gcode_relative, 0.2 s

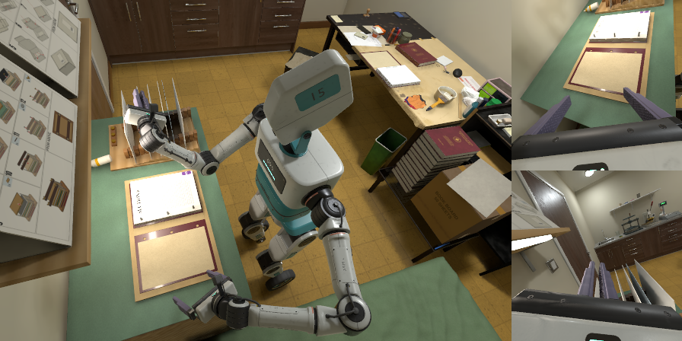R 503 -428 419, -3 -100 -6, -86 5 -50, 11. L 521 235 124, 32 -62 -72, -94 -31 -15, 128. Base. Camera 541 496 1151, -33 -49 -80, -90 42 12

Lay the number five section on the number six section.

T1 G91 G1 X11.2 Y0.8 Z-47.1 A7.0 B8.0 C1.1 S11.2
